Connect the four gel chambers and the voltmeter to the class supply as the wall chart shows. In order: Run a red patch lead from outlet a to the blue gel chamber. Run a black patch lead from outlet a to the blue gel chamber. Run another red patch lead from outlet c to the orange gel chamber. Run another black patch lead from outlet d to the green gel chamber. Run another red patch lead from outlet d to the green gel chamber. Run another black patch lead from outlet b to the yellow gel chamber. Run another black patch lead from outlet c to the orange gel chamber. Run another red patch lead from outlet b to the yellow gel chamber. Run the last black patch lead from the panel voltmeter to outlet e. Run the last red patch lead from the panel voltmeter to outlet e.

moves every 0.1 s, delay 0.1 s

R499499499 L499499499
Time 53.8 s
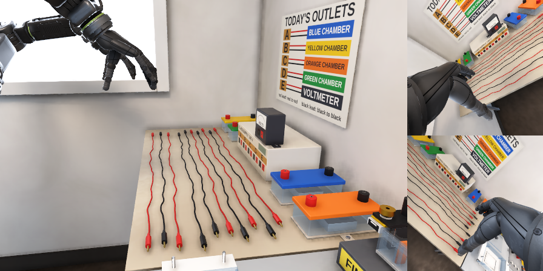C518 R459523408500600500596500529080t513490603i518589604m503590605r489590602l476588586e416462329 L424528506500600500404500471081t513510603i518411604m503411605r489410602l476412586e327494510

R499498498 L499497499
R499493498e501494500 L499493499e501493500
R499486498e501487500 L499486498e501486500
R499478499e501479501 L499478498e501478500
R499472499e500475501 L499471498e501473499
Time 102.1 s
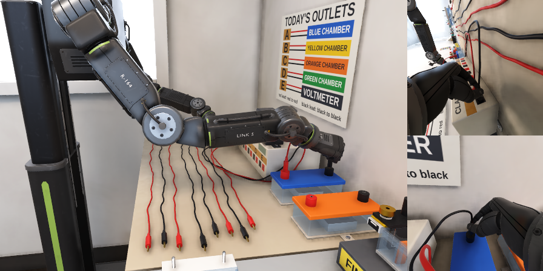C518 R587575434533577554593482469000t517534603i513550605m505537556r492534550l482533545e477546411 L526594531581558500501499600000t517468603i514453605m505463556r492466550l483467545e426543575

R501515501m500500498r500501498l500501499 Lm500499498l500500499
Rm500501498 L511500502
hold
Lt497487495r499499499l500499499
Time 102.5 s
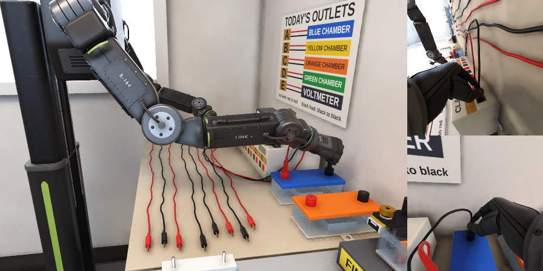C518 R587576434533577554593482469000t517536603i515551605m505537553r492535548l482534543e477546411 L527594531581558499501499600000t517468603i514453605m505462553r492466548l482466544e428543574

hold
Rr500501499l500501499
R501508500 L509500501
R501504500 L505500501
R501500500 L501500500
R501497500 L497500500
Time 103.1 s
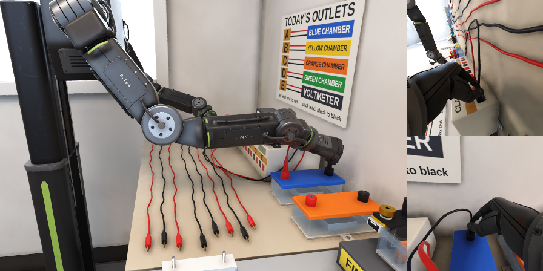C518 R587576434533577554593482469000t517536603i515551606m505538553r492536547l482535542e477546411 L527594531581558499501499600000t517468603i514453605m505462553r491465548l482465543e427543574

R500495500 L496500499
L496500499
hold
Rt499508497i501489496r499501500
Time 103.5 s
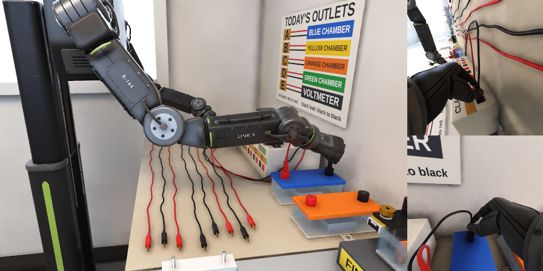C518 R587575434532578554594483469000t516534604i514549605m505538553r492536547l482535542e477547411 L527594531582558500501499600000t516468604i513453605m505462553r491465548l482465543e426543575

Rt499510496i501487495 Lt500491497i502510496r500499499l500499500
Rt500512495i502486494 Lt500495499i501506498
Rt500510496i501489496 Li501505498
Rt500503499i501496499 Lt500498499i500502499r500501500l500501500
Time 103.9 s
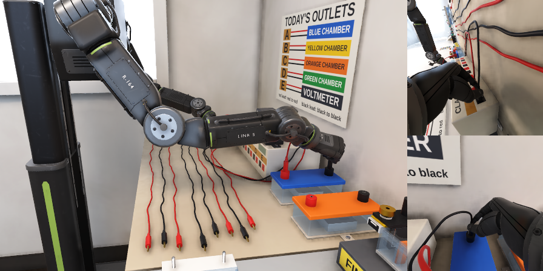C518 R587575434532578554594483469000t515534604i514549605m505538553r491536547l482535542e476547411 L527594531582558500501499600000t515469604i513452605m505462553r491464547l482465543e425543575

Rt500499500i500501500 L498499500t500500499i500499500
R499498499t500499500i500501500 Lt500501499
Rt500498500i500502500 Lt500501500i500499500
Rt500498500i500502500 Lt500502500i500498500
Rt500494500i500504500m500500501r500499501l500500501 Lt500503500i499496499
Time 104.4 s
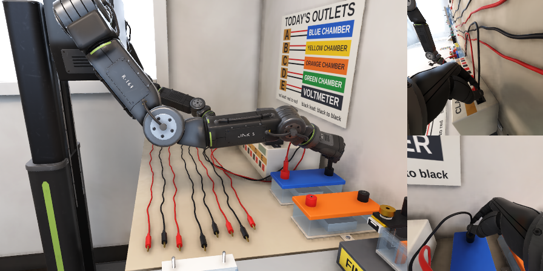C518 R587575434532578554594483469000t515532604i513551605m505538553r491536547l482535542e476547411 L526594531582558500501499600001t515470603i513451605m505462553r491465547l481466543e425543575

Rt499494500m500500502r500498503l501498502 Li499497500
Rt498495500i499502500m500499506r500498505l500499503 Lt499503500i499497500m500500503r500501502l501501502
Rt498497500m500500505r500500504l500499505 Lt499503501m500500504r500501505l501501505
R498498499m500500503r500500502l500499504 L498498500t498503501i500499500m500501507l500500504
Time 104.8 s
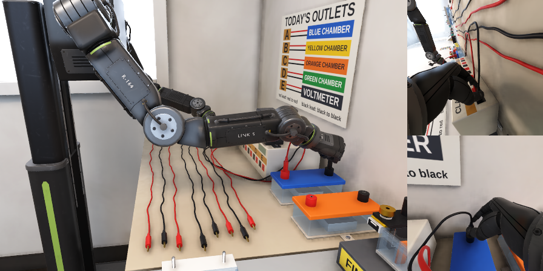C518 R587575434532578554594483469007t514526604i513555605m505537555r491534550l482534544e476547411 L526594531582558500501499600006t515473604i513447605m505462553r492465548l482466543e425543575

R495490495499500499500m500500502r500500502l501499503 L493492500500498501500i500499500l500500502
R491482491496499498500m500500502l501499502 L487484500499495502500m500499503r500500502l500500501
R484476485491496495500r500500502 L482478500497489504500m500500502l500500501
R479475481486494493500m500500502l500500501 L481475500495483505500m500500502r500500502
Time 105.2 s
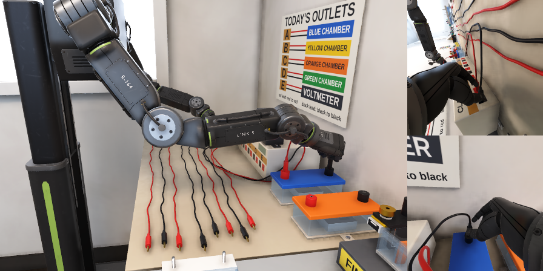C518 R586573433532578553593482469009t513525604i513555605m505537559r491534553l482533549e475547410 L525592531581559502499499600009t513476605i513445605m506463560r492466552l482466547e424541577

R473480478482493491500r500500501 L483474503494480506500r500500502l500500501
R470485477481493491500 L485475507494477507500l500500501
R504502506504501502500m500500501r500499501 L499498501500500500500
Rm500500501 L499498501r500500501l501500501
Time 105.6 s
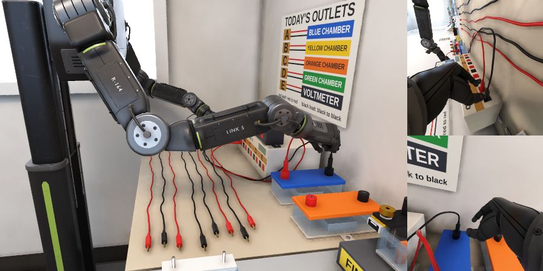C518 R579566425537584541593469480009t513525604i513555605m505537561r491534555l482532550e468550401 L521588531578562508489501599009t513476605i513445605m506463562r492466555l481466548e420539579

hold
Rm500500501
Ll500501501
hold
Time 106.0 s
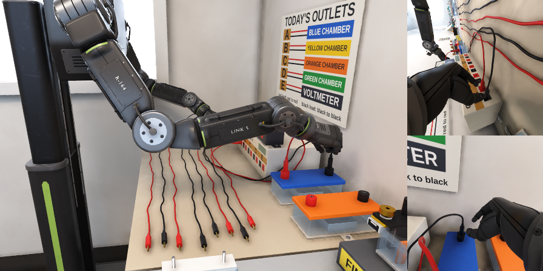C518 R583568429534581547594476475009t513524604i513555605m506537562r491534555l482533550e472549405 L521588532578562508489501599009t513476605i513445605m506463562r492466555l482467549e420539579

Le493512488
L499499499e487523475
Le483531464
Le483532458
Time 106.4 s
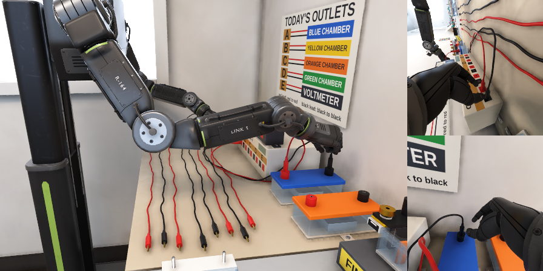C518 R583568429534581548594476475009t513524604i513555605m506537562r491534555l482533550e472549405 L521588531578562508489501599009t513476605i513445605m506463562r492466556l482467550e418542577

Le485532453
Le488531448
L499501501e492524455
hold
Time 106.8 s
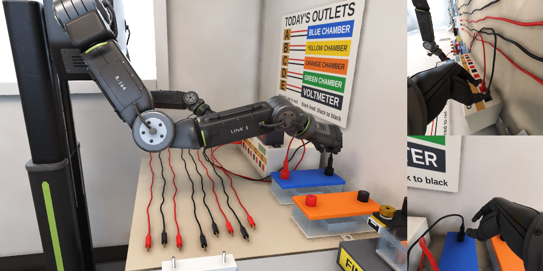C518 R582568429534581547594476475009t513524604i513555605m506537562r491534555l482533550e472549405 L521587531578562507490502599009t513476605i513445605m506463562r492466556l482467550e413553562

hold
hold
hold
hold
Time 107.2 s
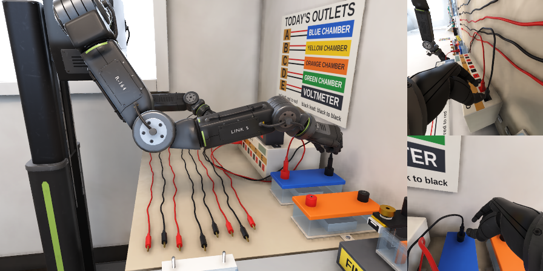C518 R583568429534581547594476475009t513524604i513555605m506537562r491534555l482533550e472549405 L521588531578562508489501599009t513476605i513445605m506463562r492466556l482467550e412556555

hold
R499498499 L498498500
R496492496499500499500 L492491501498498501500
R493485492497500498500 L486483502497496503500
R486479487493499496500 L483477507494492507500
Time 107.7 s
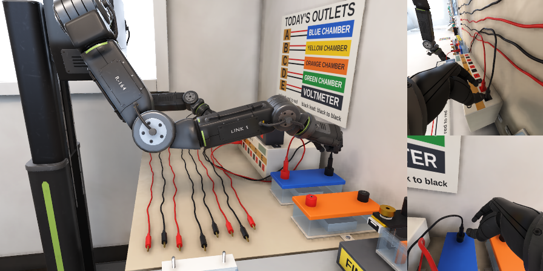C518 R582567428534581547594475475009t513524604i513555605m506537562r491534555l482533550e472549405 L520586532578562508488502599009t513476605i513445605m506463562r492466556l482467550e412556555

R479477482489498495500 L483475512492488511500
R472482479485498493500 L487476518491485514500
R468488478483498492500 L490479523491484515500e500499501
R465496479482499492500 L493483527492483516500e504499502
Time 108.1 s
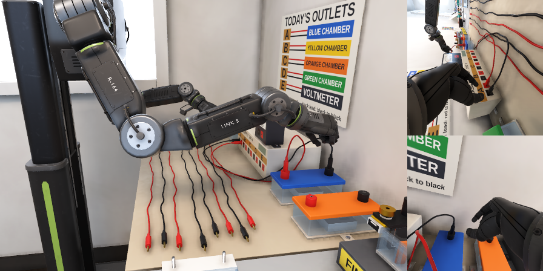C518 R576560422539584537592466480009t513524604i513555605m506537562r491534555l482533550e467550400 L515579536568572512474508596009t513476605i513445605m506463562r492466556l482467550e408555557

R464502480481500493500 L495486530493483516500e508499504
R464506482481500494500 L496489533494482516500e510498506
R465510484481501495500 L497491535496482515500e511498506
R466512486480501497500 L497494536498481514500
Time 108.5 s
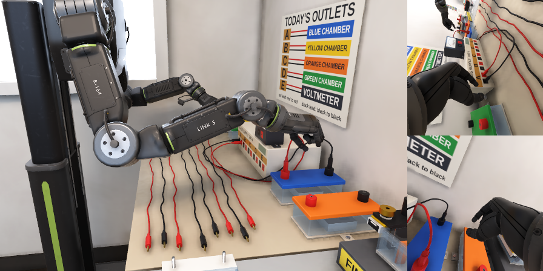C518 R565561415546587519589455489009t513524604i513555605m506537562r491534555l482533550e455553394 L513575546551584517455510589009t513476605i513445605m506463562r492466556l482467550e409555558

R467514487480502498500 L497496536501480514500e509494513
R468515489480503499500 L496499536503479512500e506491518
R469515491480503500500 L495500536506478510500e502489521
R471516492480503502500 L494502534507478508500e498489519
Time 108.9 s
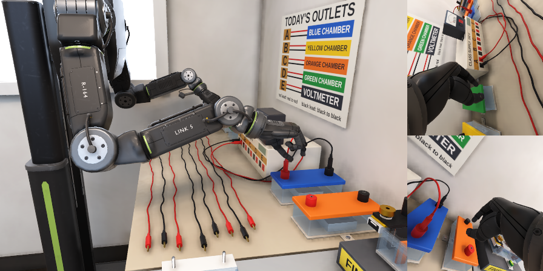C518 R554566410548587498587451497009t513524604i513555605m506537562r491534555l482533550e443555392 L511574558533591527435501576009t513476605i513445605m506463562r492466556l482467550e412553561

R472516493480503504500 L493504532509478505500e497493511
R474516494481504505500 L492505530510478503500
R476516496481504506500 L491507528511478501500
R478516496481504507500 L490508526512478499500
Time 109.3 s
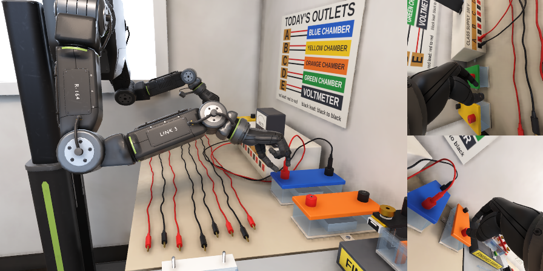C518 R545571407545586476589455505009t513524604i513555605m506537562r491534555l482533550e435557394 L509576569518589542418490557009t513476605i513445605m506463562r492466556l482467550e411550566

R479516497481503509500 L489509524513478498500
R480516497482503509500 L489509522513479497500
R481516498482502510500 L489510520513479495500
R483517498483502510500 L489511518512480494500
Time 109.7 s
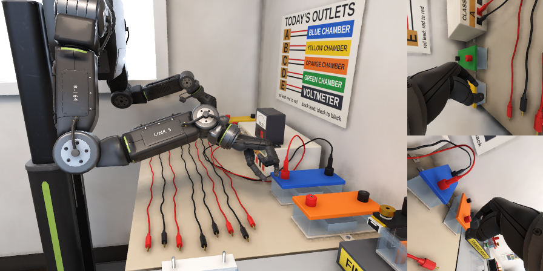C518 R538576405536583457593465510009t513524604i513555605m506537562r491534555l482533550e431558397 L505579578508582557407486533009t513476605i513445605m506463562r492466556l482467550e409553561

R484517499483502511500 L489512517512480493500
R485517499483502511500 L489513516512480493500
R486517499483501511500 L490514515512480492500
R488518500483501511500 L491516513512480491500
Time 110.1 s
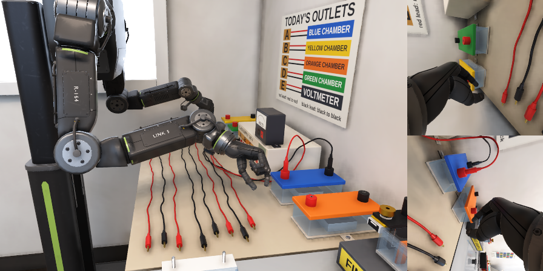C518 R533582404525576440597479514009t513524604i513555605m506537562r491534555l482533550e430559399 L501582585499574568401491509009t513476605i513445605m506463562r492466556l482467550e406557553

R489519500484501511500 L491517511511481491500e501509468
R490520500487501509500 L492520509509484492500e501505479
R492521500491500507500 L494522507507488494500e501503487
R494517500494500504500 L496518505504493496500
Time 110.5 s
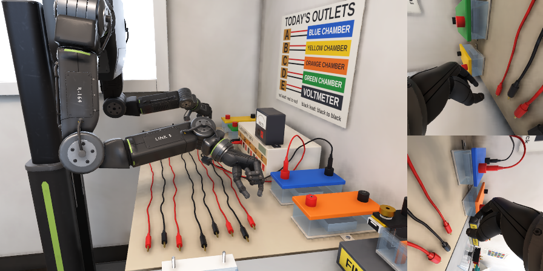C518 R529588404517567428599492515009t513524604i513555605m506537562r491534555l482533550e431559402 L499588589491566574401500488009t513476605i513445605m506463562r492466556l482467550e406560543

R496511500 L497512503503496498500
R497506500499500501500
L498503501
R499501499
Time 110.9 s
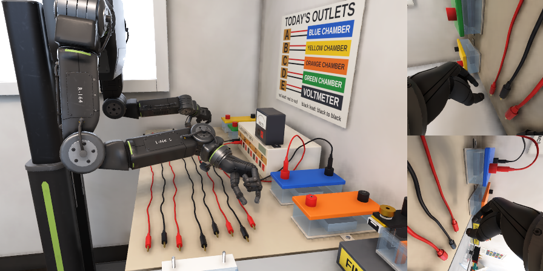C518 R528592404515564425599496516009t513524604i513555605m506537562r491534555l482533550e430560402 L498592590489564576402503483009t513476605i513445605m506463562r492466556l482467550e406560541

L499500500
hold
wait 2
R498512500 L500511500
R498523501500501500500 L501522501e502500503
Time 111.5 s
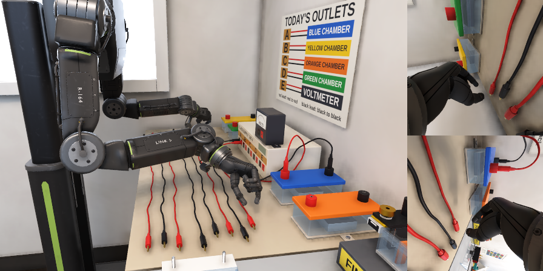C518 R528592404515565425599496516009t513524604i513555605m506537562r491534555l482533550e430560402 L498593590489564576402503483009t513476605i513445605m506463562r492466556l482467550e406560540

R498528501 L501527501e503500504
R499524501500501500500 L500523501500501499500e502498508
R499516500500501500500 L499516500e500498507
R499509500 L499509500
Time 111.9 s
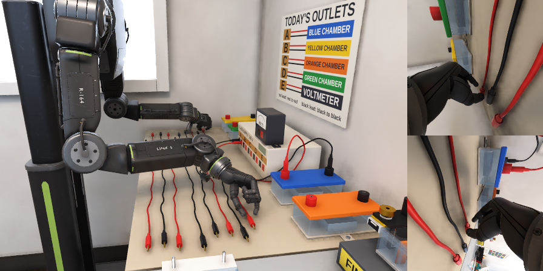C518 R528601404514565425599496515009t513524604i513555605m506537562r491534555l482533550e431560404 L498600591489564576402504483009t513476605i513445605m506463562r492466556l482467550e407560541

R499505500 L499504500
R499502500
hold
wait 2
Rt500499501
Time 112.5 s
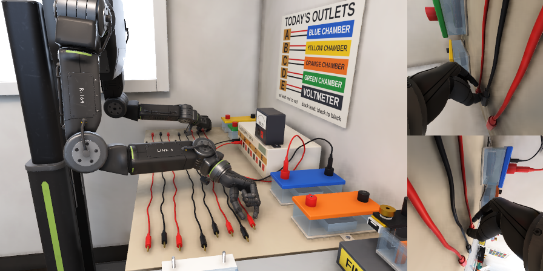C518 R528602404513565425599496514009t512524604i513555605m506537562r491534555l482533550e431560405 L498602591490564576401504484009t512476604i513445605m506463562r492466556l482467550e407560543

hold
R499500499t501499501
Lt502501500
R499501499
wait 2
Rt503498500
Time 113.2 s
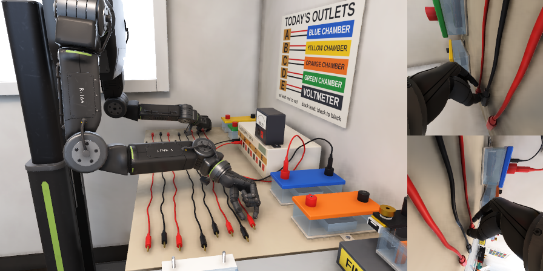C518 R527602404513564425599496514009t511524605i513555605m506537562r491534555l482533550e431560405 L498602591490564576401504484009t512476604i513445605m506463562r492466556l482467550e407560543

L499500499500500500500
R500500498t502506500i501495500 L499500500t501496500i500504500
Rt502505500 L498500501
R500499497t501506500i500494500 Lt501496500i501505500
Rt501504499i500497499 Lt501496500i501505500
Rt502508498i501492498m500500499r500500499l500500499 Lt501496500
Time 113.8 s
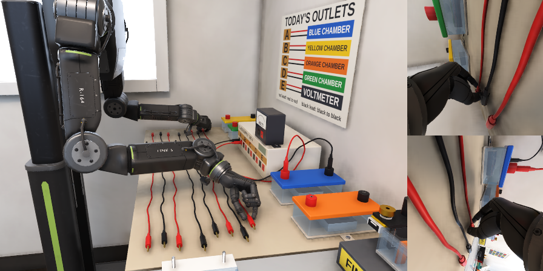C518 R528602404513564425599496514003t512528605i513551606m506537562r491534555l482533550e431560405 L498602591490564576401504484004t512473604i513449605m506463562r492466556l482467550e407560543

Rt501508497i501492497m500500497r500500497l501500498 Lt501498499i500503499
R499498500t501505499i501496499 L499498500t501494498i501507497m500500499r500500498l500499499
R499495500i501496499m500500497l501500498 L499495500t501494498m500500497l501500498
R499494500m500500497r500500498 L499493500i501505499r500500497l501500498
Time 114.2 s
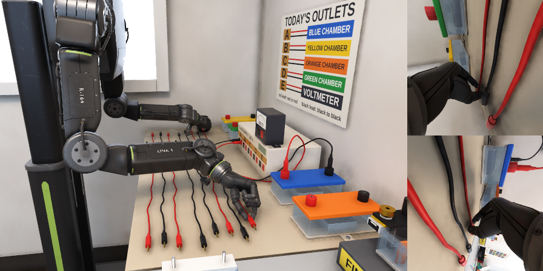C518 R528602403513565425599496514000t512531604i513548605m506537560r491534553l482533548e431560404 L498602591490564576401504484000t512471604i513452605m506463562r492466555l482467550e407560543

R499495500l500501498 Li500502500m500500497l501500498
Lm500500497r500500498l500500498
Li500504499r500500498
Rm500500499r500501499 Lr500499498l500499498
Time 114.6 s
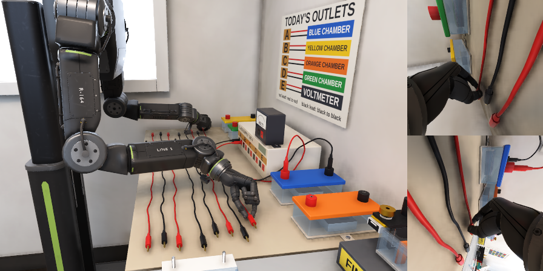C518 R528601403513565425599496514000t512531604i514548605m506537557r492533551l482533546e431560404 L498601591490564576401504484000t512470604i513452605m506463558r492466552l482467547e407560543

hold
Rt505508498i502495498
Rt506512496
hold
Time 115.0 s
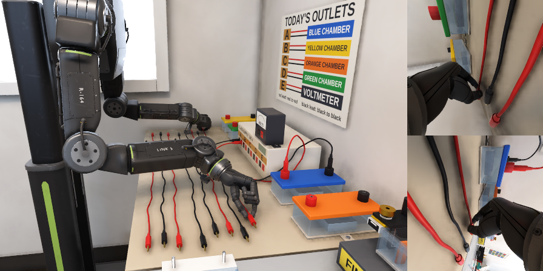C518 R528601404513565425599496514000t513531604i514548605m506537556r492534551l482534546e431560404 L498601591490564576401504484000t512470604i513452605m506463557r492466550l482466546e407560543

Rt503509496i500493498
Rt502507497
Rt501506498
hold
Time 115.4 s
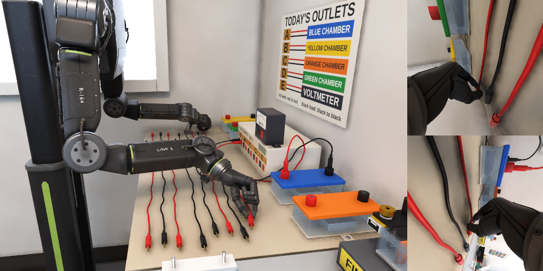C518 R528601404513565425599496514000t518534603i515550606m506537556r492534551l482534546e431560404 L498601591490564576401504484000t512470604i513452605m506463557r492466550l482466545e407560543

hold
hold
hold
Lt506492498i502505498
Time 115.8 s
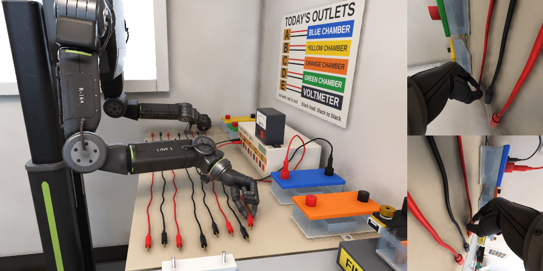C518 R528601404513565425599496514000t518533604i515549606m506537556r492534551l482534546e431560404 L498601591490564576401504484000t512470604i513452605m506463557r492466550l482466545e407560543

hold
hold
Lt502494498
Lt500495499
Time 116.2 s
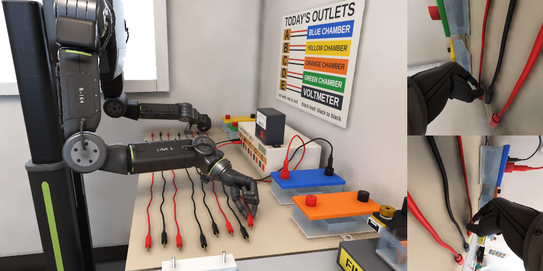C518 R528601404513565425599496514000t518533604i515549606m506537556r492534551l482534546e431560404 L498601591490564576401504484000t517468604i515452605m506463557r492466550l482466545e407560543

Lt498495499
Lt497495499
hold
hold
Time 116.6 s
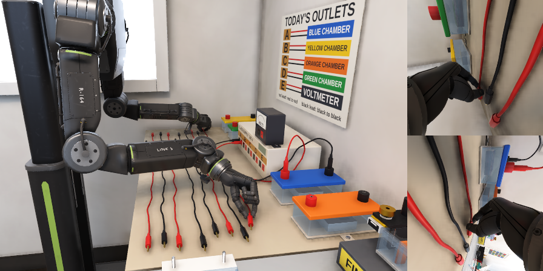C518 R528601404513565425599496514000t518533604i515549606m506537556r492534551l482534546e431560404 L498601591490564576401504484000t516469604i515452605m506463557r492466550l482466545e407560543

hold
R500488499503501499500 L499485495500503500500t502495499
R501476498506501498500 L500471489500507500500t503495499
R502468497511502496500t500507498 L500460478500513500500
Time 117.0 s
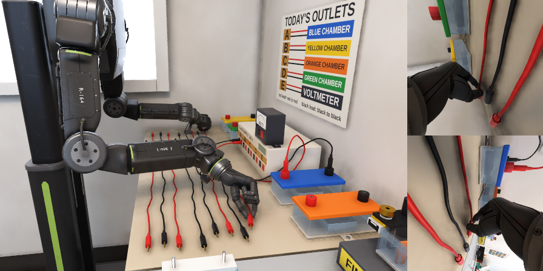C518 R528600404513565425599496514000t518533604i515549606m506537556r492534551l482534546e431560404 L498600591490564576401504484000t515469605i515452605m506463557r492466550l482466545e406559543

R503466497515503495500t499507498 L500457467501518500500t502495498
R505466496519504494500 L501460457501521500500
R506467495520504494500e502498490 L502465451501523500500t500495498
R508468495521504494500 L503471446501524500500
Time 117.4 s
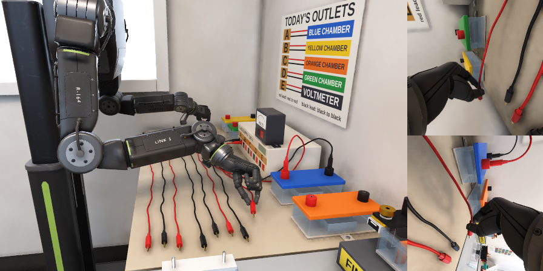C518 R529590403514575436599489510000t517533604i515549606m506537556r492534551l482534546e430560402 L499586581504563577400504502000t517469604i515452605m506463557r492466550l482466545e400557547

R509468494521503494500 L504476444501524500500
R510469493521503494500 L505480442501524500500
R510469493521503494500 L505483442501524499500
R511470493521504494500 L506487442501524499500
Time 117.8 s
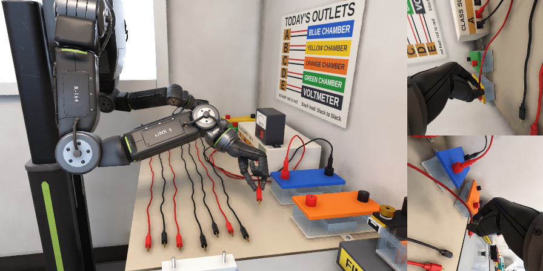C518 R532580402517587455598482502000t517533604i515549606m506537556r492534551l482534546e431559399 L501578563524562574404503528000t517469604i515452605m506463557r492466550l482466545e396555551

R513471493521503494500 L507490442501525499500
R514472492521503495500 L508493442501525500500
R514473492521503495500 L509495442501525500500
R515474491521503496500 L510498443500524500500
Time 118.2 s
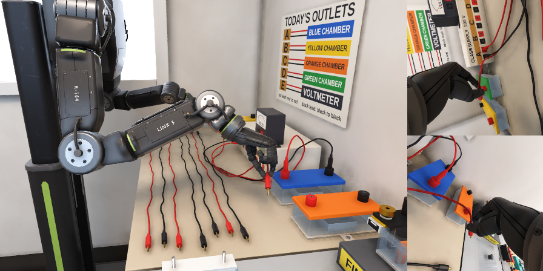C518 R537571400521595476597476493000t517533604i515549606m506537556r492534551l482534546e435558397 L505574544544561566415503553000t517469604i515452605m506463557r492466550l482466545e397555553

R516475491521503496500 L511500443500524499500
R518476491522503496500 L512503444501524499500
R519477491522503496500 L512506445501525499500
R520479491522503497500 L513509446501525500500
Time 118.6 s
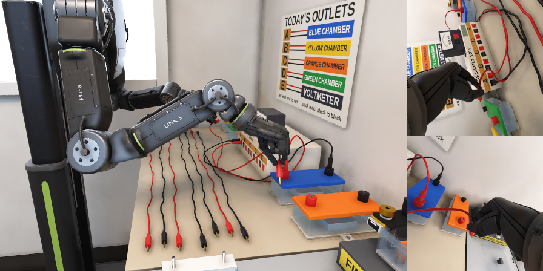C518 R542563398525597499595475484000t517533604i515549606m506537556r492534550l482534546e441557396 L509574525560560553432503574000t517469604i515452605m506463557r492466550l482466545e403555555

R521481490521503498500 L515512448501525500500
R523486490521503498500 L516516449501525500500
R524491490522503498500 L517520452501524500500
R524499491522504498500 L518525456501524500500
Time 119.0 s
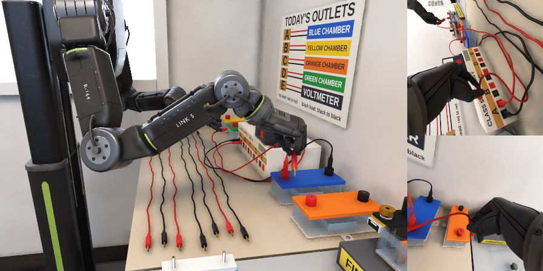C518 R550557396528594522594478475000t516533604i515549606m506537556r492534551l482534546e449555396 L514577507572559536455501589000t517469604i515452605m506463557r492466550l482466545e414555557

R522507493522504498500 L519529462500523500500
R518516495520504499500 L517531472500520499500
R514521496517504499500 L514529482500516500500
R508520498512503499500 L510524490500511500500
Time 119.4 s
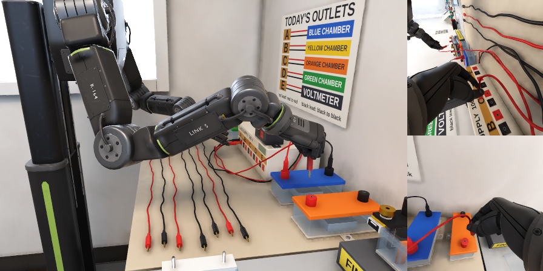C518 R558558394530585543593484466000t516533604i515549606m506537556r492534550l482534546e455554397 L521586493579559517479500598000t517469604i515452605m506463557r492466550l482466545e427554558

R504517499 L507519496
R502511500 L504513499
R501506501 L502507500
R500502501
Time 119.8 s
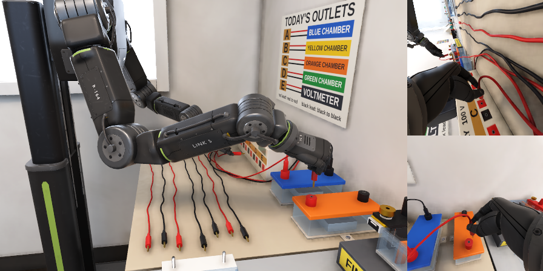C518 R560565393532580551592488462000t516533604i515549606m506537556r492534550l482534546e456555399 L524593490580559510488500599000t517469604i515452605m506463557r492466550l482466545e433552558

L500501500
hold
hold
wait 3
R498499501
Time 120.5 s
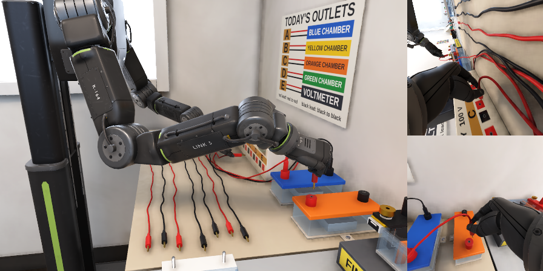C518 R561565393532580551592488462000t516533604i515549606m506537556r492534550l482534546e456555399 L524594490580559509488500599000t517469604i515452605m506463557r492466550l482466545e434552558

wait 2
R499498501
hold
R499499501500499500500
hold
R499501500502500500500 L500499501500500499500
R499505500505500498500 L502498502500501498500
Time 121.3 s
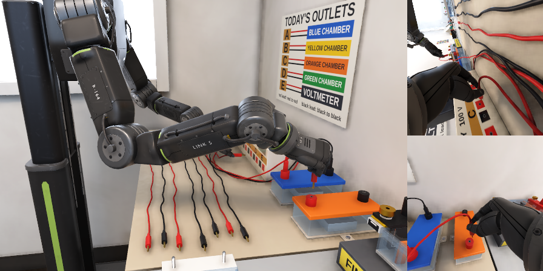C518 R561565394531580551592488463000t516533604i515549606m506537556r492534550l482534546e456555399 L524594490580559509488500599000t517469604i515452605m506463557r492466550l482466545e434552558

R498508500508500497500 L504498503500502497500
R498511500510500497500 L506498503501502497500
R498510500509500497500 L506498503501502497500
R498509500 L505498502
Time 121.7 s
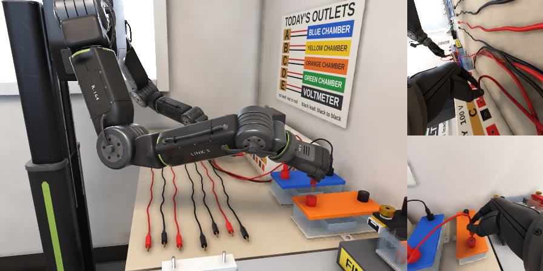C518 R560568394533574558592489462000t516533604i515549606m506537556r492534550l482534546e455555400 L526594491582556508490500600000t517469604i515452605m506463557r492466550l482466545e435551559

R499507500 L505499502
R499506500 L505499502
R499505500 L506500501
R499505501 L505500501
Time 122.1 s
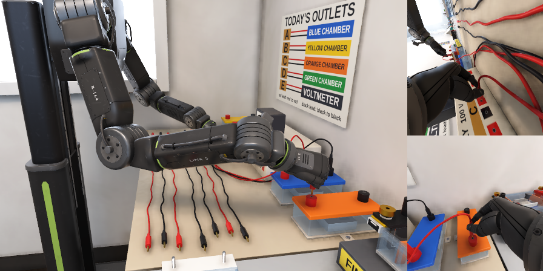C518 R560571394534572561592489461000t516533604i515549606m506537556r492534550l482534546e455555400 L528594491583555508491499600000t517469604i515452605m506463557r492466550l482466545e437550559

R499505501 L504499501
hold
L501499501
hold
